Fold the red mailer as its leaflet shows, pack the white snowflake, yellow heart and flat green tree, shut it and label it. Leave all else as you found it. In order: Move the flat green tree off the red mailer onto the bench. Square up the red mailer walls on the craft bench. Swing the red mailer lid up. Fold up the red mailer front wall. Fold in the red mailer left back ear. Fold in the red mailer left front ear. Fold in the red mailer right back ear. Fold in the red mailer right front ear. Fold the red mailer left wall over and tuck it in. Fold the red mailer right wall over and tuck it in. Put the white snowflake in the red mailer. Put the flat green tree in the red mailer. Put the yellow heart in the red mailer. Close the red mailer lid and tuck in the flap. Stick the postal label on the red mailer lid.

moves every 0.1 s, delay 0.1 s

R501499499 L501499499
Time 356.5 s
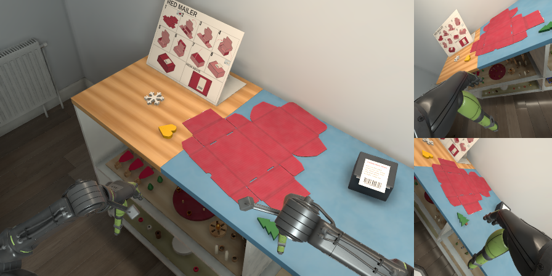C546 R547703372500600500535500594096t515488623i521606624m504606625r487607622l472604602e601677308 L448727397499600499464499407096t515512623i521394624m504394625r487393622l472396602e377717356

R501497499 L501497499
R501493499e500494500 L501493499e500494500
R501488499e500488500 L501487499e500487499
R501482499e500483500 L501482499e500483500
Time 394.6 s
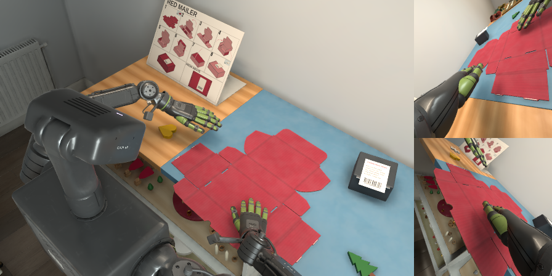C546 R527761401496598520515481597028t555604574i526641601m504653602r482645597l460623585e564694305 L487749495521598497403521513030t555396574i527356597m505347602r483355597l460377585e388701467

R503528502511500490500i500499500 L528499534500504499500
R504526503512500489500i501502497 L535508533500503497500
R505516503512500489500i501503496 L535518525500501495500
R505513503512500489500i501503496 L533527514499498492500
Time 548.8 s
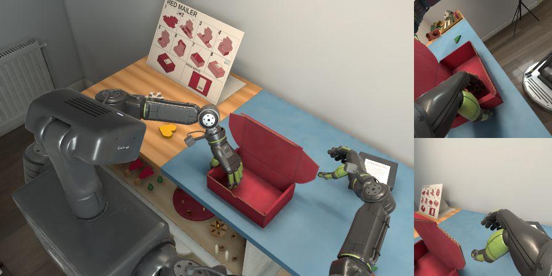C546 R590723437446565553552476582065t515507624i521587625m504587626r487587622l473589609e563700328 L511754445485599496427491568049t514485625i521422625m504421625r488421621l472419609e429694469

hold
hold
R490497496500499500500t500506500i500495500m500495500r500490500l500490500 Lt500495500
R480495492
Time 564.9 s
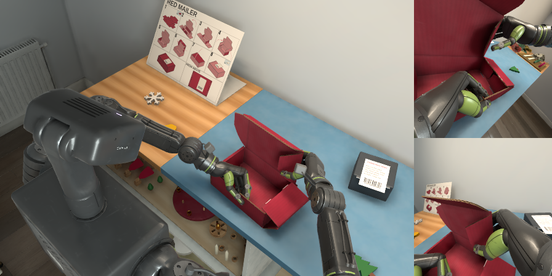C546 R562722434449565557557476578046t515515625i521578625m504575625r487574622l472575610e564697312 L529747422533552421411490455000t518466624i521453624m504454624r488455620l473451609e421700469

R507498489i501499501m500502500r500504500
R510499489i501494501
R512499490l500501500
R516499485
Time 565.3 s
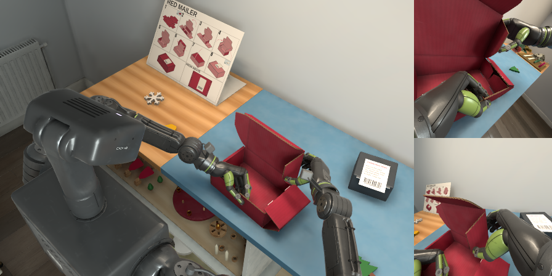C546 R565721430450565557557476578053t515513624i521582625m504579625r488580622l473582609e563697308 L529747422533552421411489455000t518466624i521453624m504454624r488455620l473451609e421700469

R523499474501499499500
R522501470503496496500
R510502477505492492500
R499503485507489489500
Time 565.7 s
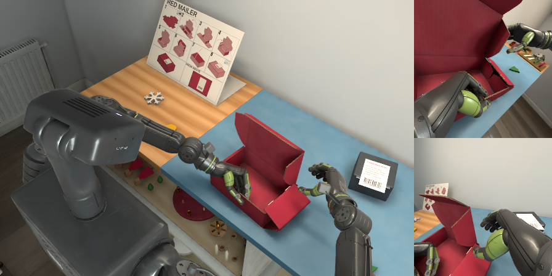C546 R574722420450565557555474579052t515513624i521580625m504580625r488580622l473583609e561698301 L529747422533552421411489455000t518466624i521453624m504454624r488455620l473451609e421700469

R493503490508488488500
R491503492508488488500e495511497
R491504492507488488500
R491505491507488488500
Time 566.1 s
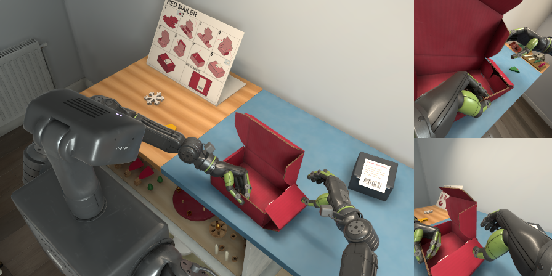C546 R573723414452568556535457583052t515513624i521580625m504580625r488580622l473583609e559703298 L529747422533552421411489455000t518466624i521453624m504454624r488455620l473451609e421700469

R491505491508488488500
R491505490508488488500
R490506490507488488500
R490506491507488489500
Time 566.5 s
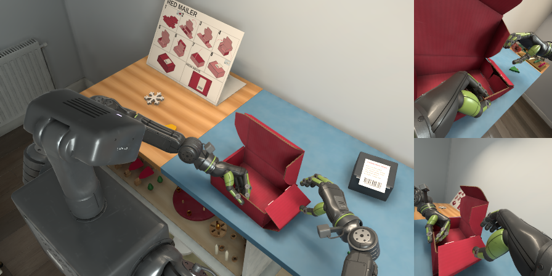C546 R569726409455570555511443581052t515513624i521580625m504580625r488580622l473583609e556709298 L529747422533552421411489455000t518466624i521453624m504454624r488455620l473451609e421700469

R489508491507488489500
R488509491507488488500
R487511492507488488500
R487513493507489489500
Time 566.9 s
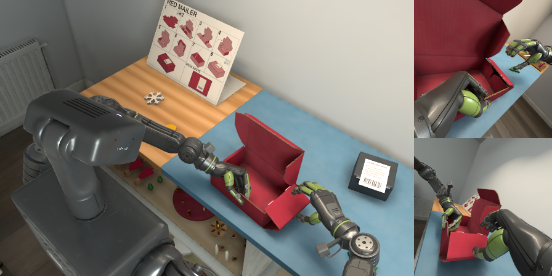C546 R564730405457572555486435575052t515513624i521580625m504580625r488580622l473583609e554713298 L529747422533552421411489455000t518466624i521453624m504454624r488455620l473451609e421700469

R485517495507489489500e496507502
R483519496508488488500e496508503
R482520496507488488500
R486516496505491491500
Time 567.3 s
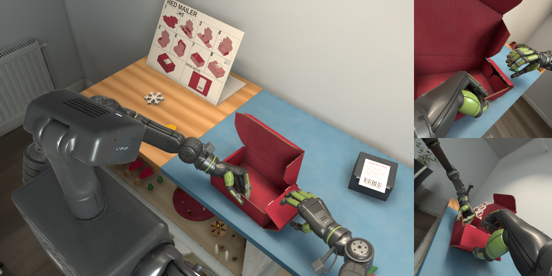C546 R558737403461573556461432562052t515513624i521580625m504580625r488580622l473583609e552716299 L529747422533552421411489455000t518466624i521453624m504454624r488455620l473451609e421700469

R493507498503495496500
hold
hold
hold
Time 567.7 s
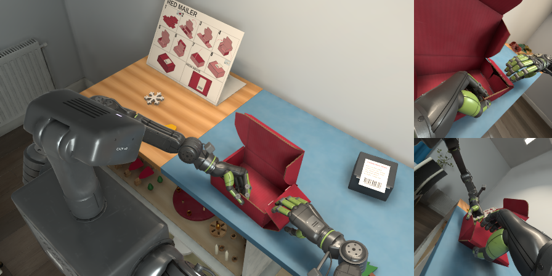C546 R555742401462573556451432555052t515513624i521580625m504580625r488580622l473583609e551719300 L529747422533552421411489455000t518466624i521453624m504454624r488455620l473451609e421700469

hold
hold
R500500501
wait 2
R499499500500500499500
hold
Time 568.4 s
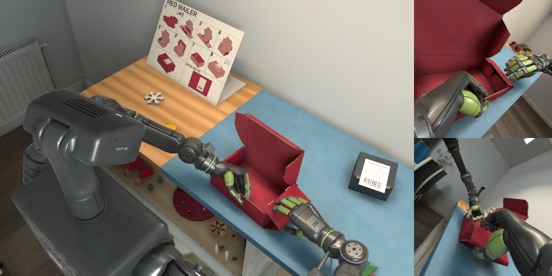C546 R555742402462573556451432555052t515513624i521580625m504580625r488580622l473583609e551719300 L529747422533552421411489455000t518466624i521453624m504454624r488455620l473451609e421700469

R499502501500499500500
R499507502501497501500
R496509504503497502500
R493505507506498505500
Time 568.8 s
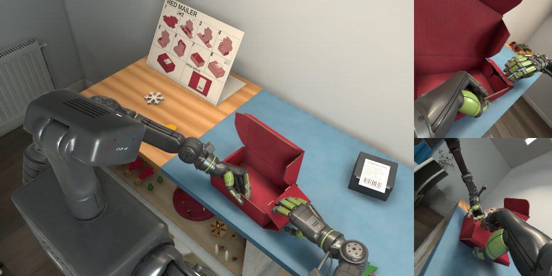C546 R555743402461573556450432553052t515513624i521580625m504580625r488580622l473583609e551719301 L529747422533552421411490455000t518466624i521453624m504454624r488455620l473451609e421700469

R491501509
R489499511498500498500
R488496512492500494500t500501500
R486495513488500492500t500502500r500498500l500497500
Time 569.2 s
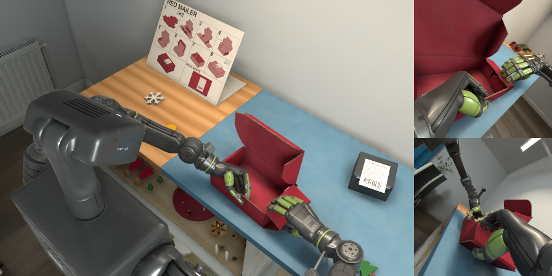C546 R552744405458570558451429550054t515510624i521580625m504579625r488580622l473583609e549722304 L529747422533552421411489455000t518466624i521453624m504454624r488455620l473451609e421700469

R487495513486501491500t500506500i500498500m500499500r500494500l500494500
R487496513485502490500t501509500i500496500m500498500e514481507
R487497513484501490500e515480511
R489498512484501491500t501509499i500497500m500498500l500498500
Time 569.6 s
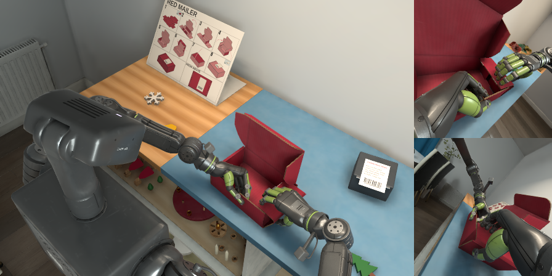C546 R547743410469585543443447563052t514512625i521579625m504579625r488576622l473578609e554716307 L529747422533552421411489455000t518466624i521453624m504454624r488455620l473451609e421700469

R492497509487501493500t501499500i500503500m500501500r500506500l500505500
R496497504493500496500t501497500r500506500
hold
R499499500l500502500
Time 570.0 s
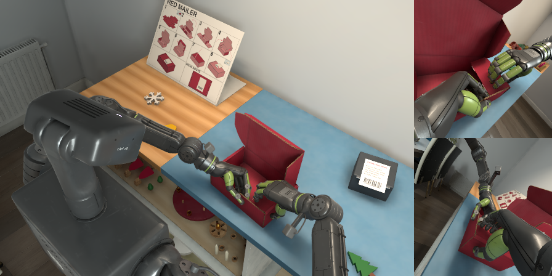C546 R544742413478594526439466572050t515514625i521579625m504579625r488579622l473580609e559710313 L529747422533552421411490455000t518466624i521453624m504454624r488455620l473451609e421700469

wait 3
R498499500t501502499
Rt501503499
hold
Rt501504500
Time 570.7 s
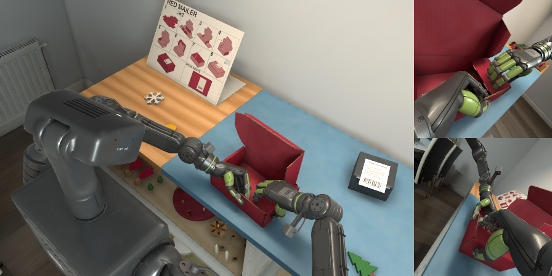C546 R544742413478594526439466571053t515511624i521580625m504579625r488580622l472582609e559710313 L529747422533552421411490455000t518466624i521453624m504454624r488455620l473451609e421700469

hold
Rt501503500i500496500m500496500r500495500l500494500
R498502501494498498500t500501500i500495500m500495500
R498505501487495496500r500495500l500494500
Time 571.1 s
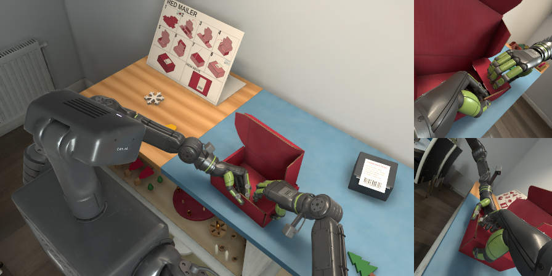C546 R544742413478594526439466571052t515512624i521579625m504579625r488580622l472581609e559710313 L529747422533552421411490455000t518466624i521453624m504454624r488455620l473451609e421700469

R498507501485496495500i500495500m500495500r500495500l500494500
R499508501485498495500i500496500m500495500r500495500l500494500
R501509500485499496500i500496500r500494500l500495500
R501509499485499498500i500496500m500501500r500494500l500495500
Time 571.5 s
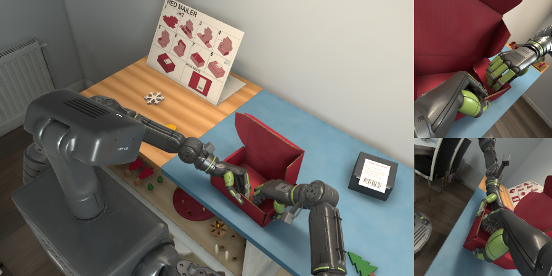C546 R543745413483598505433485573045t515513624i521573625m504573625r488573622l472573609e560707322 L529747422533552421411490455000t518466624i521453624m504454624r488455620l473451609e421700469

R501508499487500500500i500496500r500494500l500495500
R502508499488500501500i500496500r500500499l500495500
R502507499489500502500i500496500r500502500l500495500
R502505499491500503500i500496500l500495500
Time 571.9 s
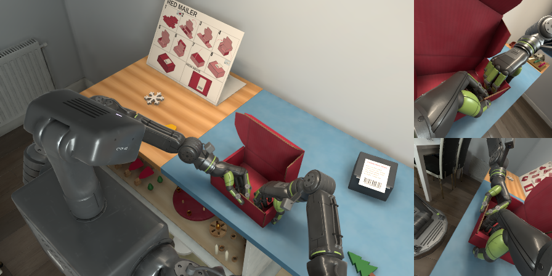C546 R544750412484597484433500574043t515513624i521568625m504574625r488567622l472567609e561706330 L529747422533552421411490455000t518466624i521453624m504454624r488455620l473451609e421700469

R502504499493500503500i500496500l500495500
R502503498495500502500t500508500i500498500m500499500r500499500l500503500
R503501498499500503500t501520498i499493498m500495499r500497499
R503500497504500505500t502531493i499488496m501491498r500496499l500504500
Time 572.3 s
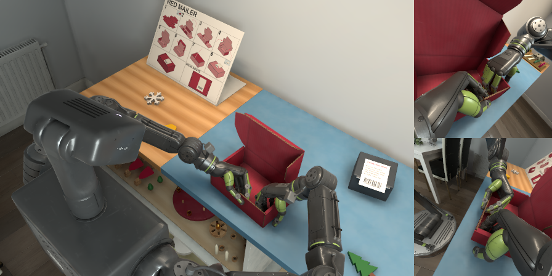C546 R545752411479594473432506573039t515514624i521564625m504574625r488569622l472562609e560706335 L529747422533552421411490455000t518466624i521453624m504454624r488455620l473451609e421700469

R502499497506500506500t503529492i499486495r500496499l501500500
R502499497507500506500t502521492i500485495m500491498l500498500
R502498497507500507500t502517494i500483494m500493499r500498500
R502497497507500507500i499482494m500494499r500498500
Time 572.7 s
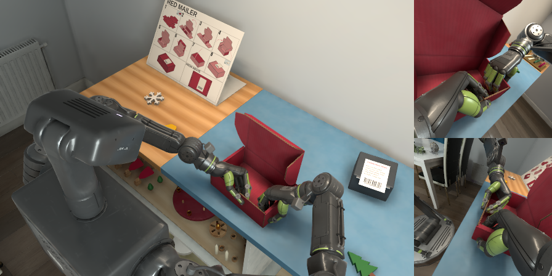C546 R546752410472594481432495573012t516536621i521561624m504564623r488565621l473565609e559708332 L529747422533552421411490455000t518466624i521453624m504454624r488455620l473451609e421700469

R502496498507500506500t502516494i498480493m500495499l500498500
R501494499507500505500t502516494i499481493m500495499r500498500
R501495499504500504500t502517494i500481493r500498500
Rt503518493i500480492m500496499l500498500
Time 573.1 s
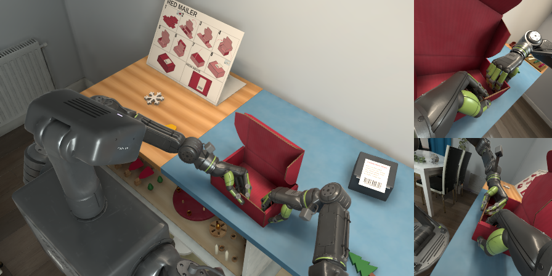C546 R546751410463592491434481572005t515538621i520557625m504559622r488563621l472563609e559710329 L529747422534552421411490455000t519466623i522453624m504454624r488455620l473451609e421700469

Rt502519492i498479491m500495499r500498500
Rt502520492i498478491m500494499
Rr500498500l500499500
Rl500499500
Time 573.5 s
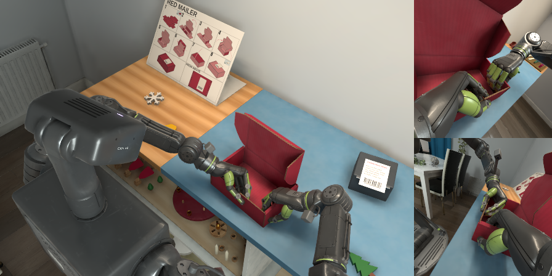C546 R546751409461592491434479572004t514539622i517557625m504557624r488561621l473562609e558711328 L529747422534552422411489455000t519466623i522453624m504454624r488455620l473451609e421700469

hold
R500496500497499502500r500498500l500499500
R500495501494498505500
R500494502492497507500
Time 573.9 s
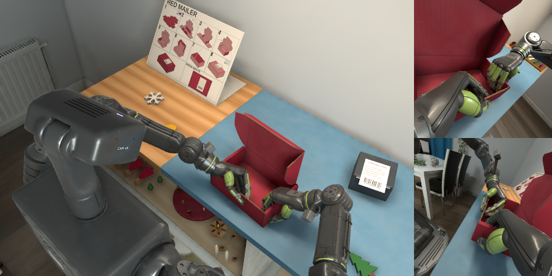C546 R546751410460591490434479572004t515538622i520557626m504557624r488559621l473561609e558711329 L529747422534552421411489455000t519466623i522453624m504454624r488455620l473451609e421700469

R500494502492497507500r500498500l500499500
R500496501
R500500500
R500502499t504522490r500498499l500499500e501497503
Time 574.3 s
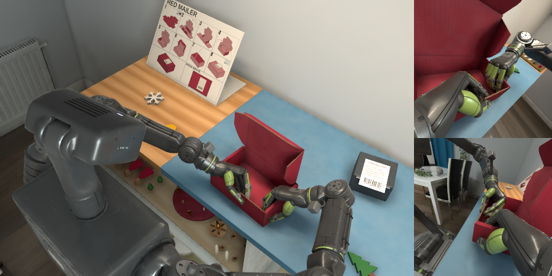C546 R546751410453586480434481572004t515538622i520556626m504556624r488557621l473560609e558710336 L529747422534552421411490455000t519466623i522453624m504454624r488455620l473451609e420700469

R499503500
R499505500
R499507499
R499507499
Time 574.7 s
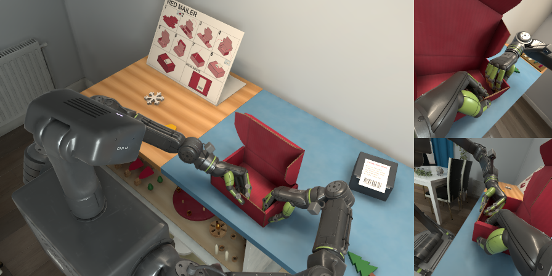C546 R546751410453586481433480572003t516538622i520556626m504556624r488556620l473559609e558709336 L529747422534552422411490455000t519466623i522453624m504454624r488455620l473451609e421700469

hold
Rt502521491i499478490l500499500
hold
R499507499497500501500
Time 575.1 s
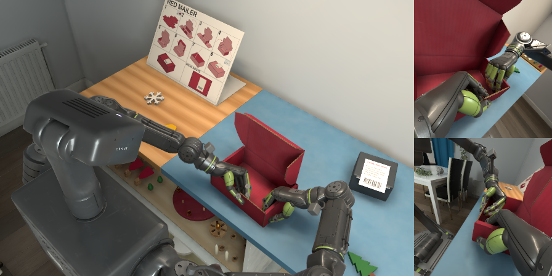C546 R546752410454587481433480572003t517538622i522556626m504556624r488556620l473558609e558709337 L529747422534552422411490455000t519466623i522453624m504454624r488455620l473451609e421700469

R499508499496499502500t501521491r500500501l500499500
R499511499495499502500
R499513499494500503500
R499515499493500504500t501522490i497480492r500497499l500499500
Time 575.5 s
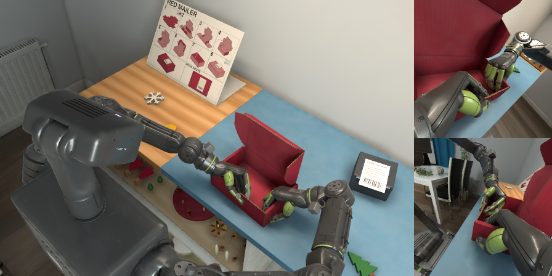C546 R547752410454586480433480571003t518538622i523556626m504556624r488556621l473557609e557709338 L529747422534552422411490455000t519465623i522452624m504453624r487455620l473451609e421700469

R499515499 L497507496498500500500
hold
R498515497
hold
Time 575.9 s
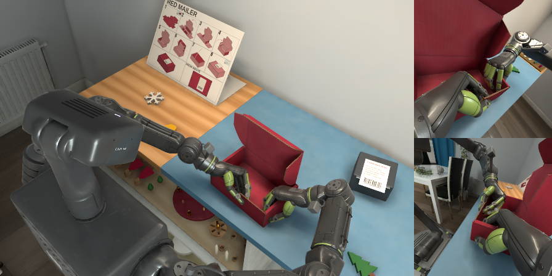C546 R547752411454587480433481571003t521537622i529555626m504555623r487554621l473556609e557709339 L529747422534552422411490455000t519465623i522452625m504453624r487455621l473451609e421700469

Rt498518493i491484493l500499500 Lm501507496r501503499
R497515496492500505500t499507497i497495498m500499499
R498515497491500504500t500499500i501501500m500501500r500501500l500501500
R498516497491500504500t501497500i504503500m500503500r500503500l500504500
R498516497490500504500t500495500i503504499m500505500r500504500l500506500
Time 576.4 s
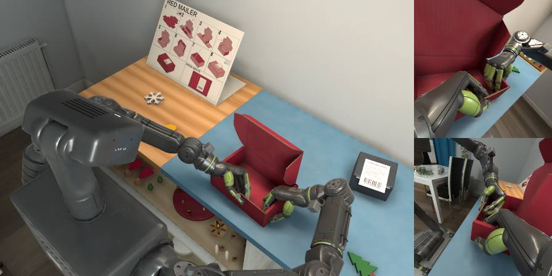C546 R547752411455587478432482571005t521536622i527557627m504556623r487554621l473556609e557709340 L529747422534552422411490455000t519465623i522452625m504453624r488455621l473451609e421700469

R498515497490500504500t497493501i499509499m500506501r500508501l500507500
R498515496490501505500t494493501i497507499r500507501l500507500
Rt495497502i495504500m500503502
R499515496491500505500t497501501i495500500m500502501l500503500
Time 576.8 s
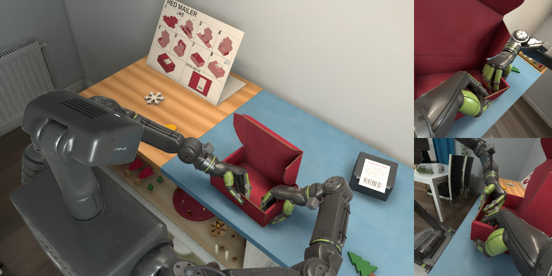C546 R547753411456586476432485572019t519529623i527564626m504562624r487562621l473563609e557708341 L529747422534552422411490455000t519465623i522452625m504453624r488455621l473451609e421700469

Ri496499500r500501500
Rt499502500i497499500
Rt499505500i498495500m500495500r500495500l500496500 L498507497t500479492i498512494m500506497r501502499
R499512496i499494500r500495500l500495500 L498506497t500492498i499505498m500502499r500501500
